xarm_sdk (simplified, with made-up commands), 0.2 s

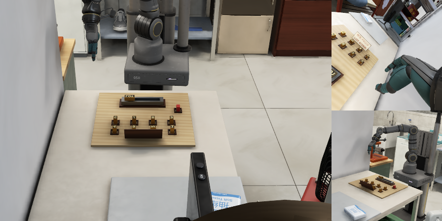R 440 -177 238, -1 0 -100, 100 3 -1, 27, tips 13 12 105, 13 66 105, 5 37 63. Camera 1970 111 1000, -84 -1 -55, -3 100 3
arm.set_servo_cartesian([439.8, -176.9, 237.9, -179.7, 0.1, 91.7])
arm.set_gripper_position(280)
arm.move_thumb(12.5, 12.0, 104.6)
arm.move_index(12.7, 65.6, 105.3)
arm.move_middle(5.0, 36.6, 62.8)

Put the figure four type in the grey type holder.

arm.set_servo_cartesian([485.6, -138.2, 201.8, -180.2, 0.0, 92.7])
arm.set_gripper_position(285)
arm.move_thumb(12.0, 11.5, 104.6)
arm.move_index(13.2, 66.4, 105.3)
arm.move_middle(5.3, 36.7, 63.2)
